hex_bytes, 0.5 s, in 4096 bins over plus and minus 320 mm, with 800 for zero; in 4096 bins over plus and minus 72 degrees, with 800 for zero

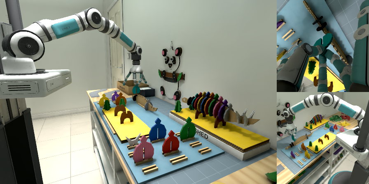R -19 202 1160, -1 100 -1, 40 0 -92, 3, tips 0 -8 146, 100 -32 140, 6 8 146, -6 8 146, -90 -30 145. Base. Camera 371, 0 22 97, 100 1 0

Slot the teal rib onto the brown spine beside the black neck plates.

82D81584C7FA802802F68800800800800800800800800800800800800800800800800800800
